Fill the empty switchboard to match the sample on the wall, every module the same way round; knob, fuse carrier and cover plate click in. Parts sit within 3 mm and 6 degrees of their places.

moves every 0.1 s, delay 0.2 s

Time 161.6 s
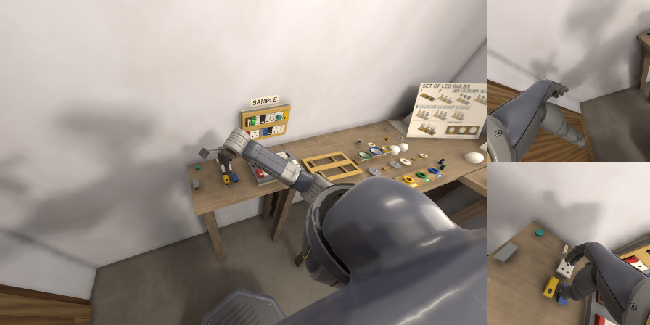C545 R478627372496600499465500594051t515514624i524579625m507580626r490540566l479539560e559605326 L384567257500600500557500418096t515512623i521394624m504394625r487393622l472396602e386559172 E465545

R459501481500499499500e464492511
R465502484500499499500e467495507
R474506488501500499500e474497503
R482509491
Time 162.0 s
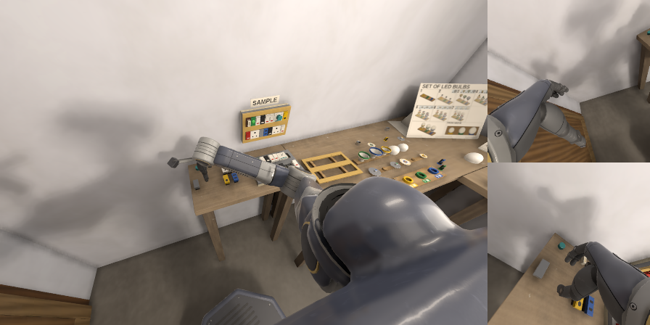C545 R458628364499600500465500594051t515514624i524579625m507580626r490540566l479539560e543602332 L384567257500600500557500418096t515512623i521394624m504394625r487393622l472396602e387559172 E465545

R491510495
R499509499
R502505500
hold
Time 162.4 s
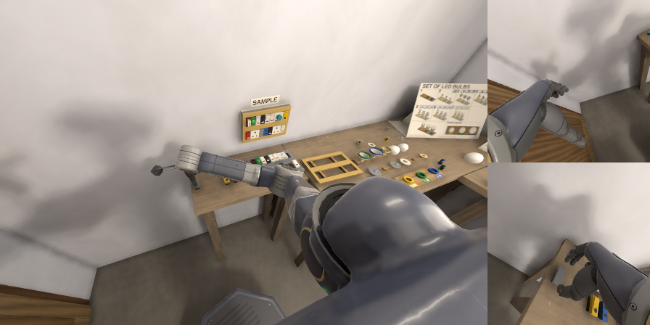C545 R449631360500600500465500594051t515514624i524579625m507580626r490540566l479539560e535601332 L384567257500600500557500418096t515512623i521394624m504394625r487393622l472396602e387559172 E465545

hold
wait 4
R502500500
hold
hold
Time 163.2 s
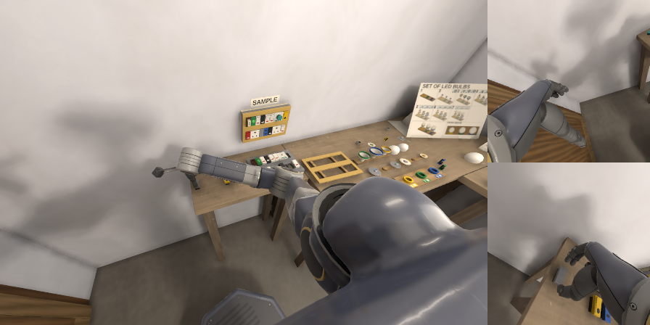C545 R449633360500600500465500594051t515514624i524579625m507580626r490540566l479539560e535602331 L384567257500600500557500418096t515512623i521394624m504394625r487393622l472396602e387559172 E465545

R501499500
R501500500
R501503500500499500500
R501508501500498500500
R502511501
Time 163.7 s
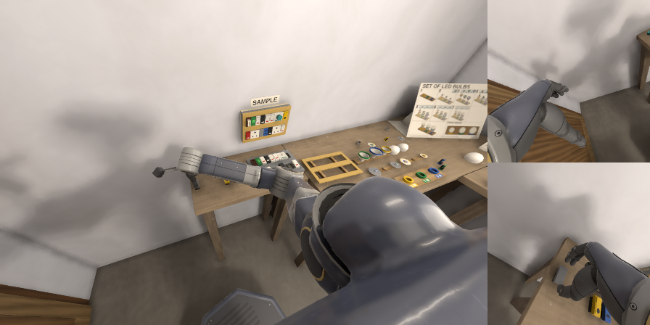C545 R449633360500600500465500593051t515514624i524579625m507580626r490540566l479539560e536602331 L384567257500600500557500418096t515512623i521394624m504394625r487393622l472396602e387559172 E465545

R501512500
R501509499
R501505499
hold
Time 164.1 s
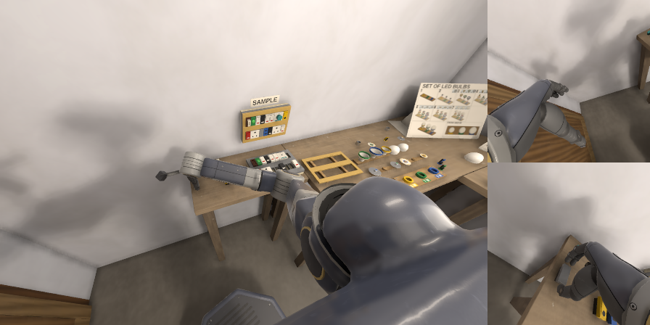C545 R449638360500600500463500593051t515514624i524579625m507580626r490540566l479539560e536604330 L384567257500600500557500418096t515512623i521394624m504394625r487393622l472396602e387559172 E465545

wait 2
Rt500505500i500495500m500494500
hold
Rt500505500i500495500m500494500
Rt500504500i500495500m500494500
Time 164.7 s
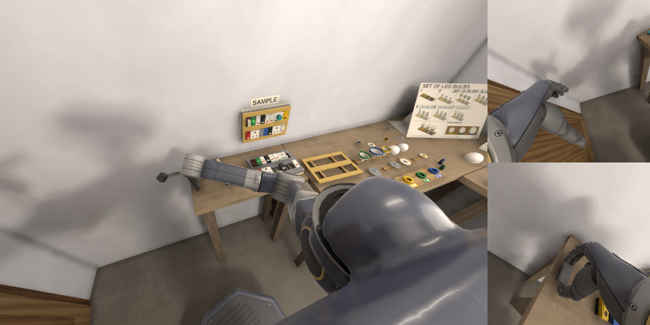C545 R449639360500600500463500593051t515514624i524579625m507580626r490540566l479539560e537605329 L384567257500600500557500418096t515512623i521394624m504394625r487393622l472396602e387559172 E465545

Rt500499500i500495500m500497500
Rt500504499i500498500m500498499
Rt501512498i499497499m500496498r500500498l500500498
Rt501520496i499495498m499493497r500500497
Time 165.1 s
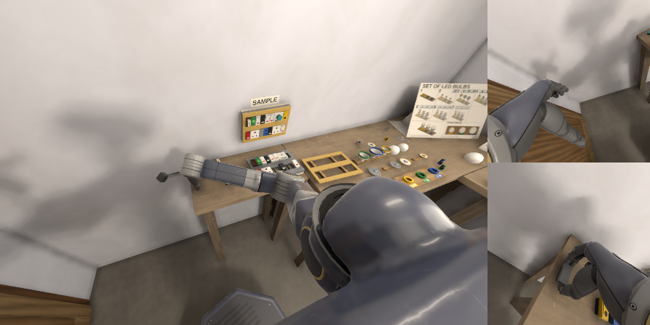C545 R449639360500600500463500593041t515517625i524573626m507573626r490540566l479539560e537605329 L384567257500600500557500418096t515512623i521394624m504394625r487393622l472396602e387559172 E465545

Ri499493498l501500497
Rt501518497i499491499m499491498r500500497
Rt501517497r500500497l501501497
hold
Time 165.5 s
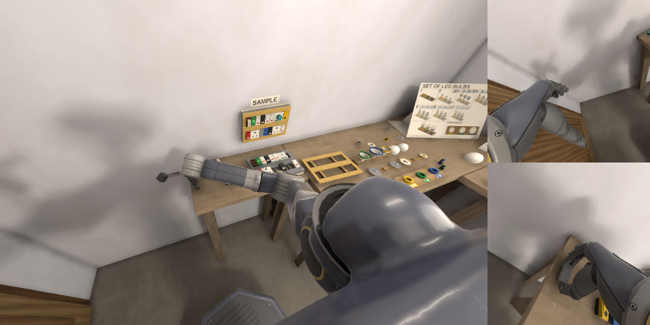C545 R449639360500600500463500593039t515519624i523574625m506573625r491540563l479539558e537605329 L384567257500600500557500418096t515512623i521394624m504394625r487393622l472396602e387559172 E465545

Rr500500497l500500498
R501494500m500491497r499500497l500500498
R501485499
R502477499r500501498l500500498e497488508
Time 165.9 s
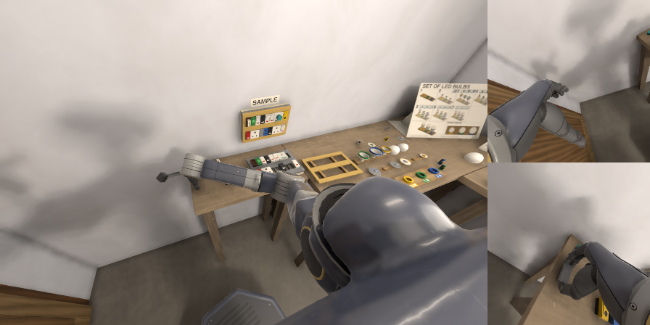C545 R449639360500600500463500593039t515519624i523573626m506573626r491540560l479540555e537605329 L384567257500600500557500418096t515512623i521394624m504394625r487393622l472396602e387559172 E465545

R504473500
R513475503r500501499l500501498
R528481505500500501500
R541487508500500502500i500491498r499501499
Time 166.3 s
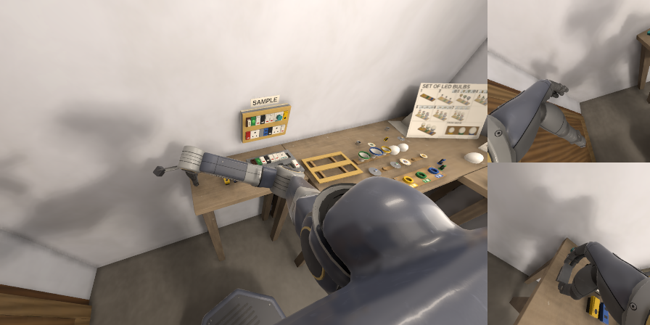C545 R450630360500600501463499593039t515519624i523573626m506573625r490541557l479540552e536601332 L384567257500600500557500418096t515512623i521394624m504394625r487393622l472396602e387559172 E465545

R549493509500501503500e543508489
R552497509500501503500e546509484
R553498510500500502500r500502499l500501500e544511478
R553499509500500502500e541511474
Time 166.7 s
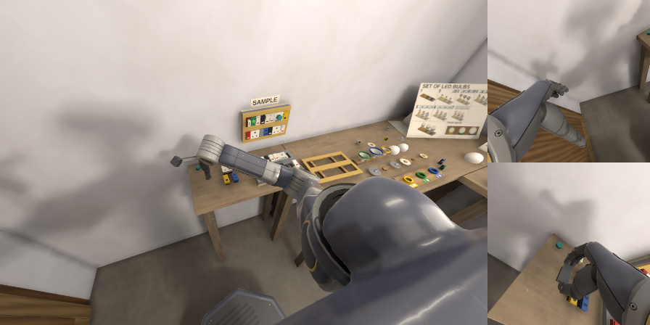C545 R466624363497600501464498593039t515519624i524573626m506573625r490542556l478541551e550603330 L384567257500600500557500418096t515512623i521394624m504394625r487393622l472396602e387559171 E465545

R552498510501501502500e538509472
R553498510501501502500e534508470
R553499509500501502500e531507469
R553499509500501503500e527505469
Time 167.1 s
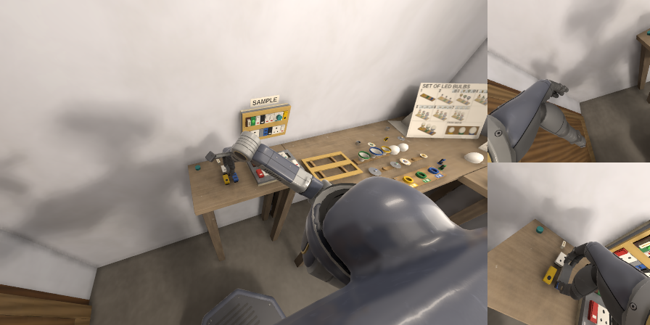C545 R489623368493600502464496593039t515519624i524573625m506573625r490543556l478542551e569608318 L384567257500600500557500418096t515512623i521394624m504394625r487393622l472396602e386559172 E465545

R552498510e524504469
R552498510500501502500e519502472
R550498509500501502500e517501474
R546499508501501502500e513501478
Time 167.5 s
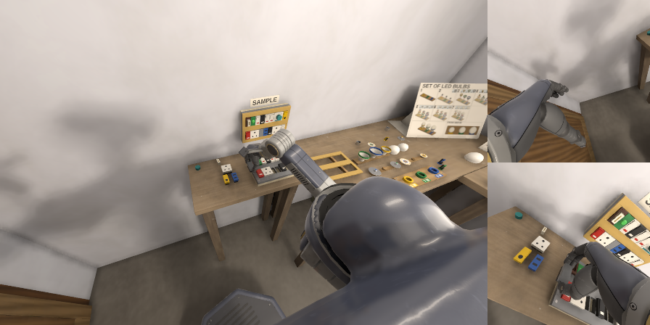C545 R512623373489599502466494594039t515519624i524573625m506573625r490543556l478542551e581610304 L384567257500600500557500418096t515512623i521394624m504394625r487393622l472396602e386559172 E465545

R540501507501500502500e510501482
R529507505
R516513503
R506515501
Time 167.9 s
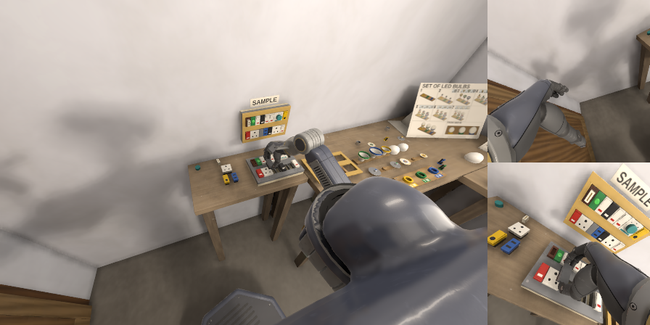C545 R532623377486599503467492594039t515519624i524573625m506573625r490543556l478542551e587611294 L384567258500600500557500418096t515512623i521394624m504394625r487393622l472396602e386559172 E465545

R502512499500501500500
R501508499
R500503499
hold
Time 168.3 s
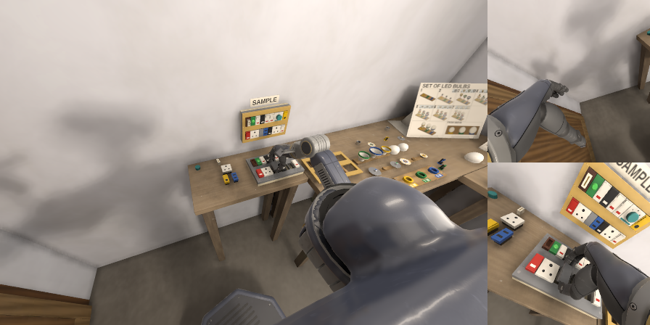C545 R536628378486599503467492594039t515519624i524573625m506573625r490543556l478542551e586614290 L384567258500600500557500418096t515512623i521394624m504394625r487393622l472396602e386559172 E465545

hold
hold
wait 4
R499501500
R498503500500499500500
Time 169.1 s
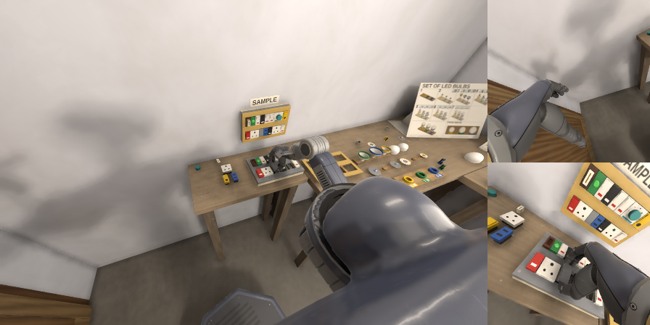C545 R536629377486599503467492594039t515519624i524573625m506573625r490543556l478542551e586614289 L384567258500600500557500418096t515512623i521394624m504394625r487393622l472396602e386559172 E465545

R499504500
R500503500
R502501500
R504500499
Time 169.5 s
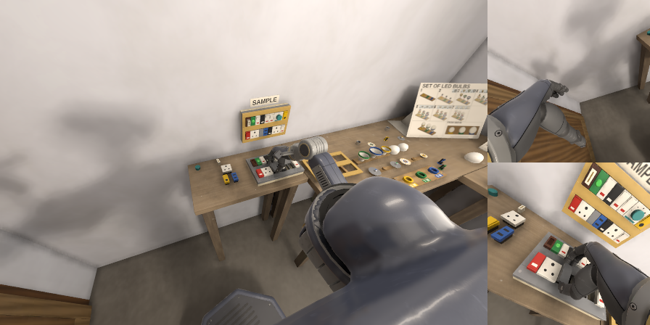C545 R536631378486599503466492594039t515519624i524573625m506573625r490543556l478542551e585615289 L384567258500600500557500418096t515512623i521394624m504394625r487393622l472396602e386559172 E465545

R504500498
R501500497500500499500
R499501498499500495500
R497502499498500492500
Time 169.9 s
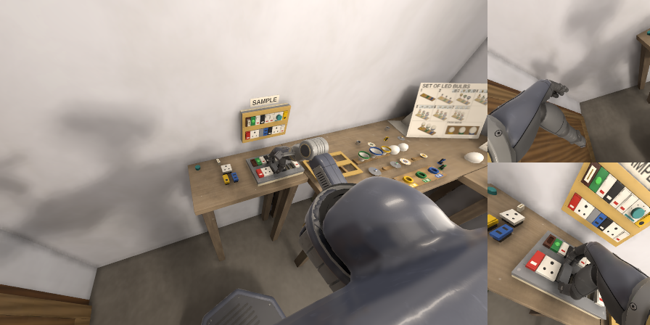C545 R537631378486599503467492594039t515519624i524573625m506573625r490543556l478542551e585615288 L384567258500600500557500418096t515512623i521394624m504394625r487393622l472396602e386559172 E465545

R496502500498500491500
R496502500498500492500
R498501499499500495500
R500500499500500498500
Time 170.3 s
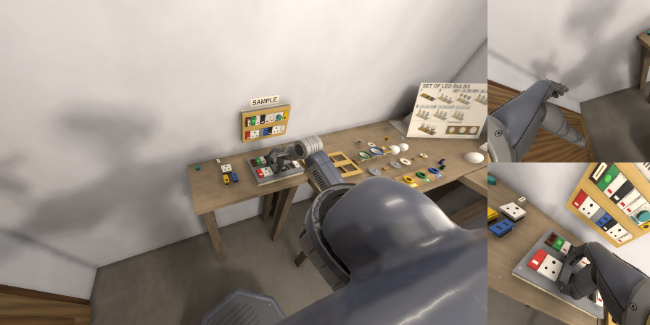C545 R536632378495600501466498594039t515519624i524573625m506573625r490543556l478542551e586613292 L384567257500600500557500418096t515512623i521394624m504394625r487393622l472396602e386559172 E465545

hold
hold
R500504499t500509499i499495499m500496499
R500507499t500499500i500499500m500499500
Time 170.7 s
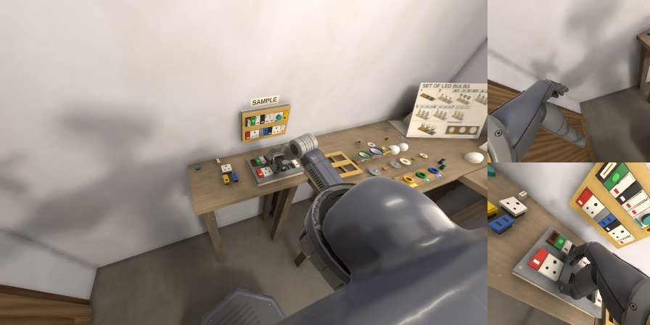C545 R535632378500600500466500594039t515519624i524573625m506573625r490543556l478542551e586612294 L384567257500600500557500418096t515512623i521394624m504394625r487393622l472396602e386559172 E465545

Rt500499500i500502500m500502500
R500501499t500498500i500503500m500503500
Rt500497500i500504500m500504500
Rt500495500i500506500m500505500r500499502l500499501
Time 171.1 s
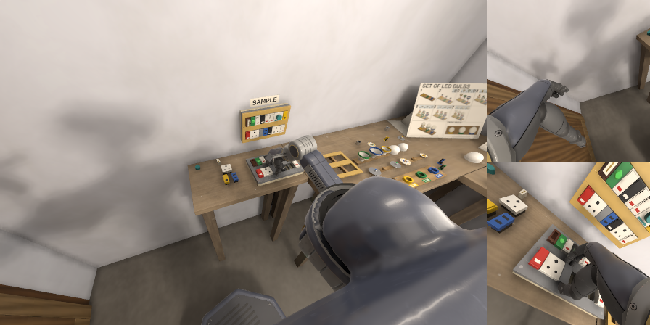C545 R535634378500600500466500594042t515517624i524574626m506574625r490543556l478542551e585613294 L384567258500600500557500418096t515512623i521394624m504394625r487393622l472396602e386559172 E465545

Rm500505500r500496504l501498505
Rt501496500i500505500m500505500r500499505l500499503
R501499500t501497500r500499503l501499506
R501491500r500501505l501499504e505493504
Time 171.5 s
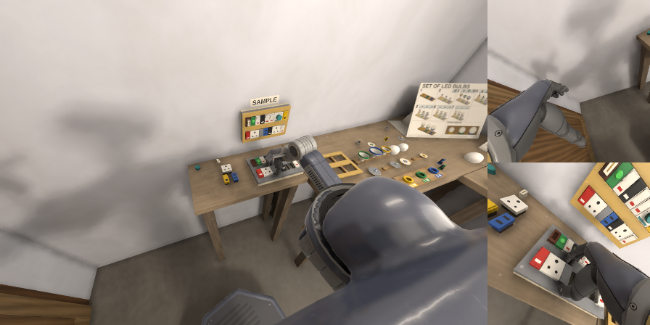C545 R535634378500600500466500594049t515515624i524578625m506578625r490543557l478541552e585613294 L384567258500600500557500418096t515512623i521394624m504394625r487393622l472396602e386559172 E465545

R499482499t500501500i500499500m500501500
R488480496i500498500m500499500l500499502
R474483493t500502500m500498500r500500502
R462490492l500500501
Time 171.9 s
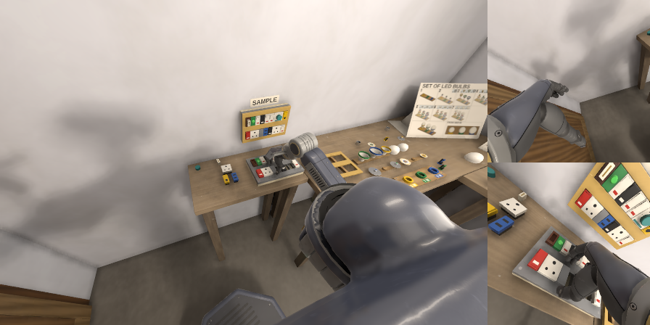C545 R535631378500600500466500594056t515511624i524582625m506582625r490541563l479539558e587610295 L384567258500600500557500418096t515512623i521394624m504394625r487393622l472396602e386559172 E465545

R453497490r500499501e485499524
R449501488r500499501e481499525
R449502488e477499526
R450502489e474499526
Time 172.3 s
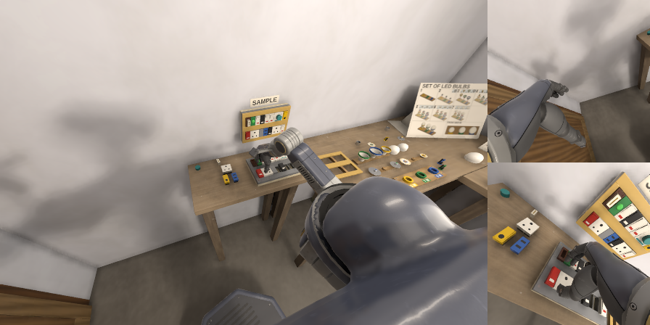C545 R519626374500600500466500594052t515513624i524580625m506580625r490541565l479539559e582609304 L384567258500600500557500418096t515512623i521394624m504394625r487393622l472396602e386559172 E465545

R451501489e471498526
R455501490e471497523
R461502491e473497519
R470506493e479499512
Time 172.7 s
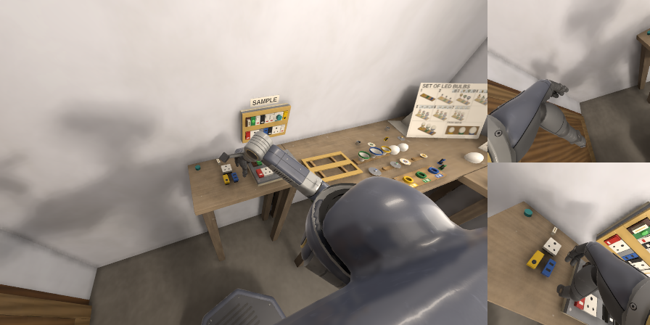C545 R496627369500600500466500594052t515513624i524580625m506580625r490540566l479539559e571608316 L384567257500600500557500418096t515512623i521394624m504394625r487393622l472396602e386559172 E465545

R479510495e485502506
R490511497e493504500
R498509499
R501505499
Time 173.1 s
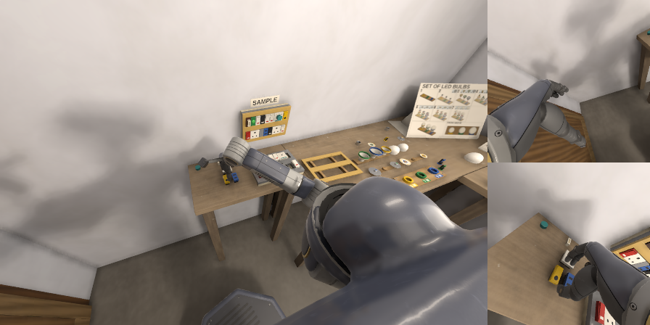C545 R482630366501600500466500594052t515513624i524580625m506580625r490540566l479539559e562608322 L384567257500600500557500418096t515512623i521394624m504394625r487393622l472396602e387559172 E465545

hold
hold
hold
R502504500
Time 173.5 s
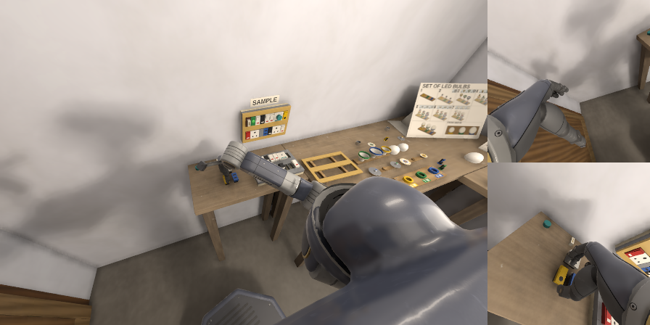C545 R481633366500600500466500594052t515513624i524580625m506580625r490540566l479539559e561609321 L384567257500600500557500418096t515512623i521394624m504394625r487393622l472396602e386559172 E465545

R502508500
R502511500
R501512499
R501509499
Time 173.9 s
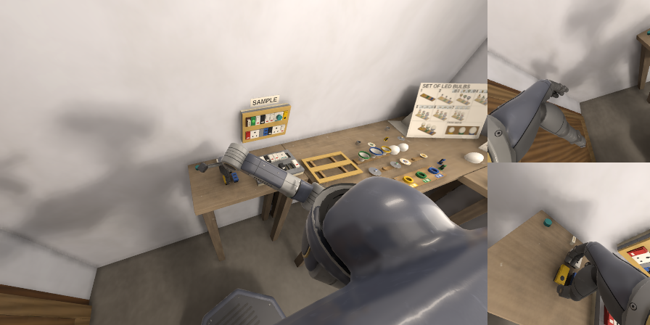C545 R482635366500600500466500594052t515513624i524580625m506580625r490540566l479539559e562610320 L384567257500600500557500418096t515512623i521394624m504394625r487393622l472396602e386559172 E465545

R501505500
hold
hold
Rt500504500i500496500m500496500
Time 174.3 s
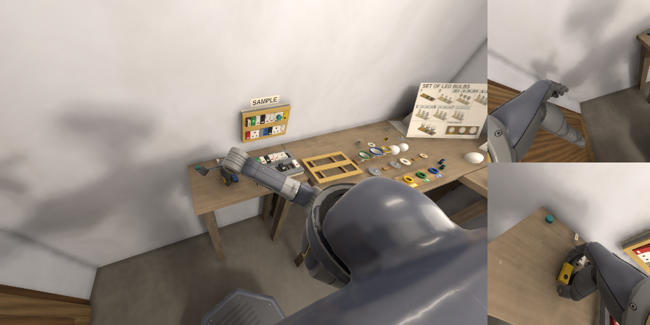C545 R482639367500600500466500594052t515513624i524580625m506580625r490540566l479539559e562612318 L384567257500600500557500418096t515512623i521394624m504394625r487393622l472396602e387559172 E465545

Rt500505500i500495500m500495500
Ri500495500
Rt500504500i500495500m500495500
R501500499t499504500i500495500m500495500
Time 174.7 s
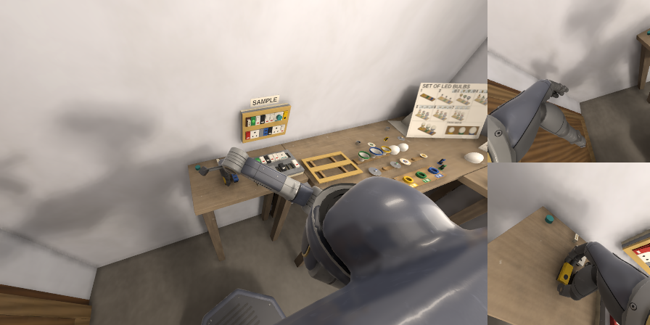C545 R482639367500600500466500594046t515516624i524577625m506577625r490540566l479539559e562612318 L384567257500600500557500418096t515512623i521394624m504394625r487393622l472396602e386559172 E465545

Rt500499500i500499500m500495500
Rt500506499i500498499m500498499
Rt501513498i499495499m500496499r500500497l500500498
Rt501520496i499492498m500494498l501500497
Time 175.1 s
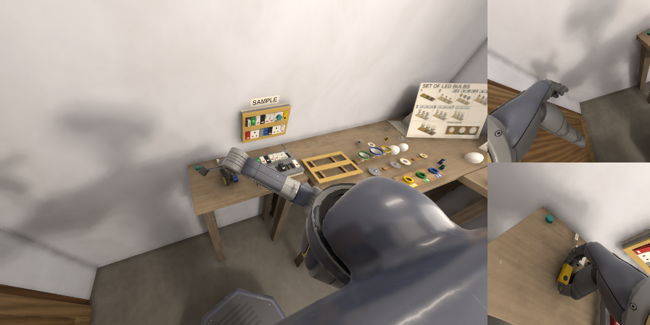C545 R482639366500600500466500594041t515517625i524574626m506573626r490540566l479539559e562612318 L384567257500600500557500418096t515512623i521394624m504394625r487393622l472396602e387559172 E465545

Rt501518497r500500497
Rt501518496i499490498m500491497r500500497l501501497
Rr500500497
Rl500500498
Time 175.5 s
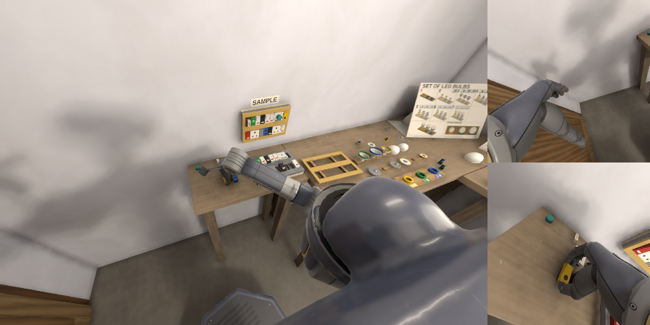C545 R482639366500600500466500594039t515519624i524573625m507573625r490540563l479539557e562612318 L384567257500600500557500418096t515512623i521394624m504394625r487393622l472396602e386559172 E465545

R500498500m499492498r500500497l500500498
R500490500
R501481499r500501497l500501498
R503475500e500488512
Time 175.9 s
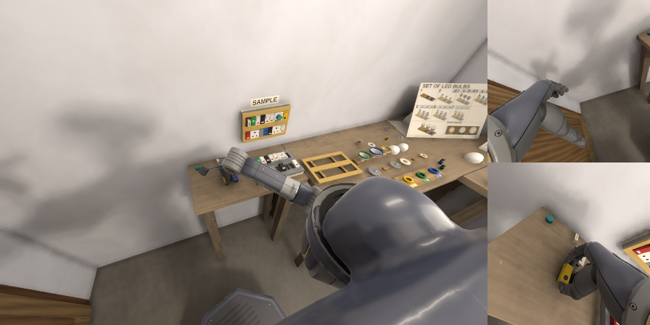C545 R482639366500600500466500594039t515519624i524573625m507573625r490540560l479540554e562612318 L384567257500600500557500418096t515512623i521394624m504394625r487393622l472396602e386559172 E465545

R506474502e503486512
R517478507500500501500r499501499l500501498
R530483514500500502500
R539490518500500502500
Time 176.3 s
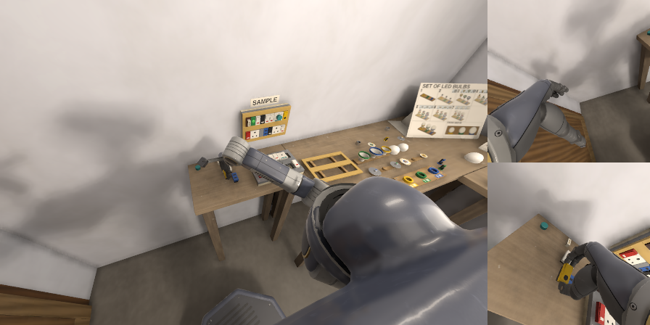C545 R483628367500600500466500594039t515519624i524573625m506573625r490541557l479541552e562608322 L384567257500600500557500418096t515512623i521394624m504394625r487393622l472396602e387559172 E465545

R544495521500500503500r500501499e527500482
R547498522501500503500e526500480
R547498522501500502500e522500482
R546498522500501502500e519500484
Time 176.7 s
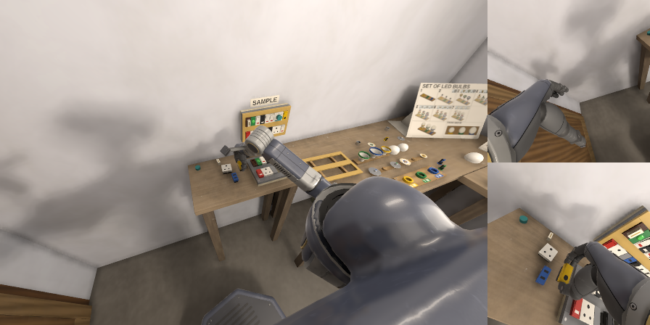C545 R501624376496600501466498594039t515519624i524573625m506573625r490542556l478542551e572607317 L384567257500600500557500418096t515512623i521394624m504394625r487393622l472396602e386559172 E465545

R546498522501501503500e517498485
R547498522501500503500
R547498522501500502500
R547498522501501502500
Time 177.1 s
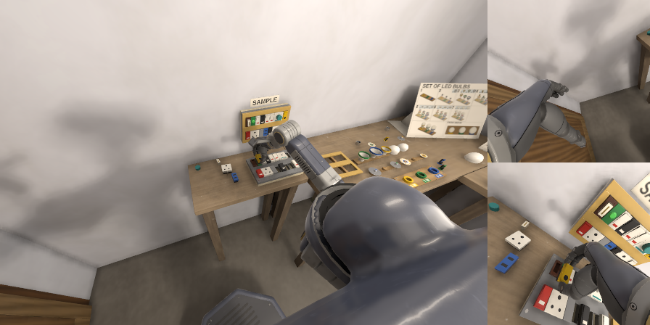C545 R519624385493600501467496594039t515519624i524573625m506573625r490542556l478542551e581607309 L384567257500600500557500418096t515512623i521394624m504394625r487393622l472396602e386559172 E465545

R546498521501501503500
R545498520e510490499
R542498520501500502500e509488502
R537500517501500502500
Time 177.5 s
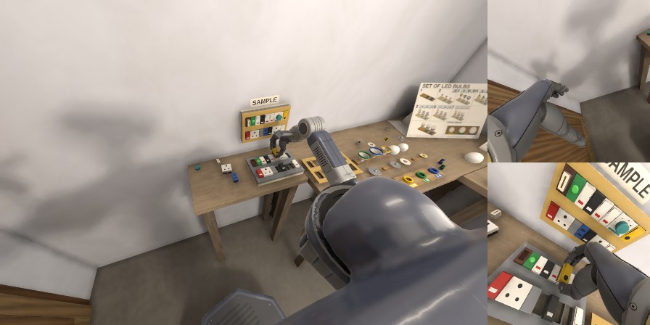C545 R542623396488599502467494594039t515519624i524573625m506573625r490542556l478542551e586605305 L384567257500600500557500418096t515512623i521394624m504394625r487393622l472396602e386559172 E465545

R530504513
R518510508500500501500
R508514503
R502514500
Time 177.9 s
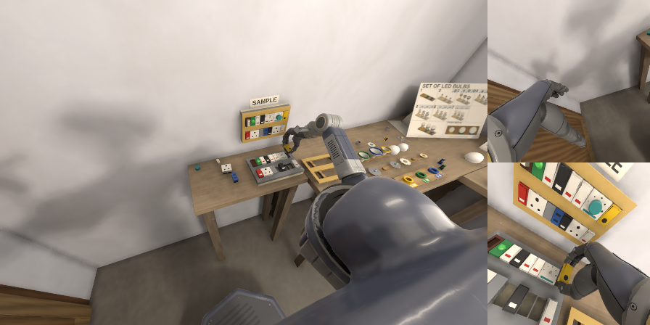C545 R556624403486599503467493594039t515519624i524573625m506573625r490542556l478542551e588601306 L384567257500600500557500418096t515512623i521394624m504394625r487393622l472396602e386559172 E465545

R500510499
R500505499
R500501499
hold
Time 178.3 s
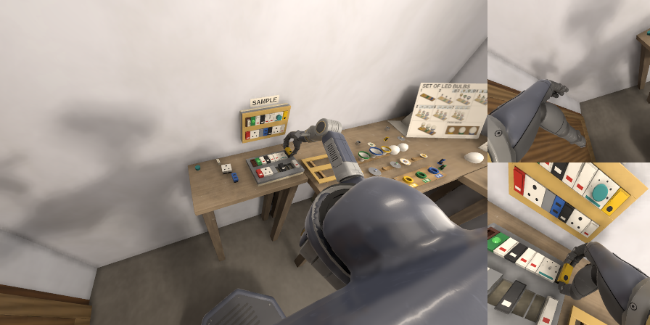C545 R558630404485599503468493594039t515519624i524573625m506573625r490542556l478542551e587603306 L384567257500600500557500418096t515512623i521394624m504394625r487393622l472396602e386559172 E465545

hold
R499500499
R498502500
R498503500
hold
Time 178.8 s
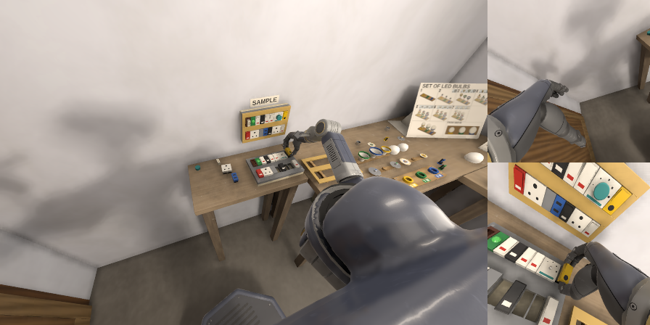C545 R557630404485599503468492594039t515519624i524573625m506573625r490542556l478542551e587604305 L384567257500600500557500418096t515512623i521394624m504394625r487393622l472396602e386559172 E465545

R502501499
R504500499
R503500498
R501500497500500499500
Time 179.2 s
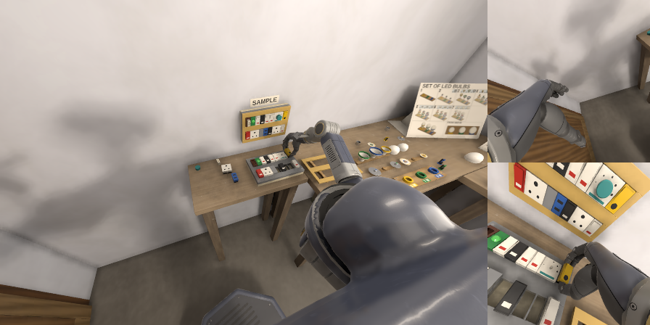C545 R557631404486599503467493594039t515519624i524573625m506573625r490542556l478542551e586604305 L384567257500600500557500418096t515512623i521394624m504394625r487393622l472396602e386559172 E465545

R499501498499500495500
R497501499499500491500
R496502500498500491500e502492507
R496502500498500492500
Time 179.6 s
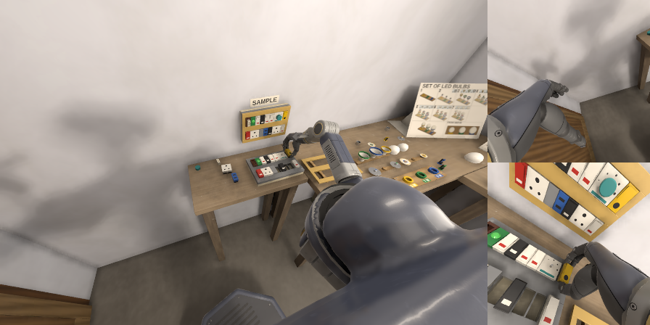C545 R557632404491600502467495594039t515519624i524573625m506573625r490542556l478542551e587604306 L384567257500600500557500418096t515512623i521394624m504394625r487393622l472396602e386559172 E465545

R498501500499500495500
hold
R500499499
hold
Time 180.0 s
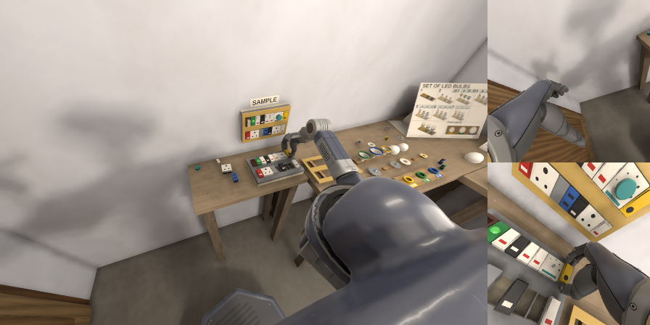C545 R557633404500600500467500594039t515519624i524573625m506573625r490542556l478542551e587601308 L384567257500600500557500418096t515512623i521394624m504394625r487393622l472396602e386559172 E465545

R500500499t502513498i499493499m500493498r500501500
R500503499t501504500i500498500m500498500
R500506499t500499500i500501500m500501500r500499500
Rt500498500i500502500m500502500r500499500
R500501499t500497500i500503500m500504500
Rt500496500i500504500m500505500
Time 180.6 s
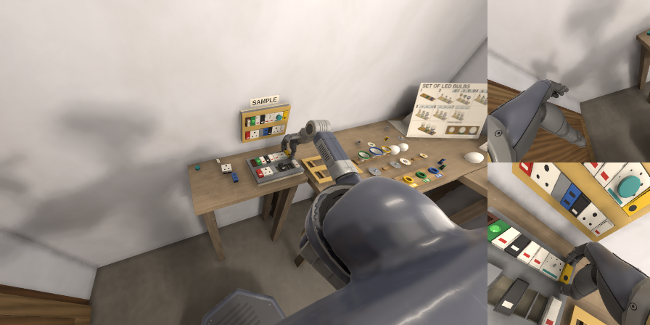C545 R557634404500600500467500594041t515518624i524574625m506574625r490543556l478542551e587602308 L384567257500600500557500418096t515512623i521394624m504394625r487393622l472396602e386559172 E465545

Ri500504500
Rt500496500i500504500m500503500
Rm500502500
R501494499i500502500m500502500
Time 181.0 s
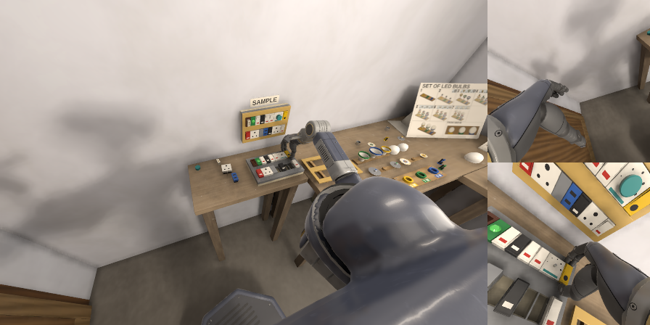C545 R556634404500600500467500594048t515515624i524578625m506578625r490542556l478542551e587602308 L384567258500600500557500418096t515512623i521394624m504394625r487393622l472396602e386559172 E465545

R500484499
R491479497t500501500i500499500r500499502l500499501
R478480493i500499500r500499506l500498505
R465487489500501500500r500499506l500499504e497499505
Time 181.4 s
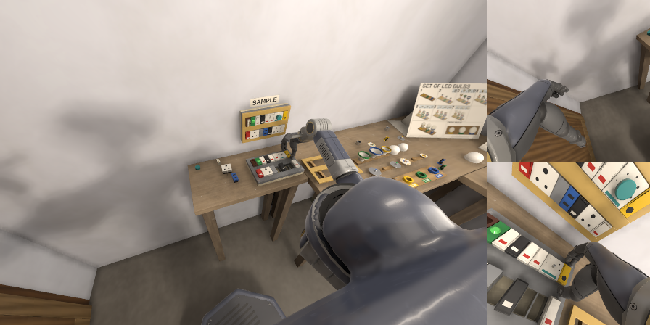C545 R556631404500600500467500594053t515512624i524580625m506580625r490542556l478542551e587601308 L384567257500600500557500418096t515512623i521394624m504394625r487393622l472396602e386559172 E465545

R455495486l501498504e493502506
R450500485r500500502l501499504e488505508
R449501485500501500500r500500502l501499504e486506510
R449501486r500500502l500501503e484504512
